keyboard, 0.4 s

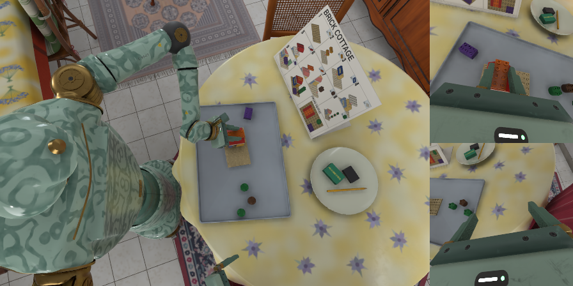R 93 874 -208, 70 64 30, 40 0 -92, 110. L 93 942 281, 77 63 12, 17 -1 -99, 31. Base. Camera 1039, 1 97 25, 100 -1 0

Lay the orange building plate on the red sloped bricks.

L> d1 f8 w1 x29
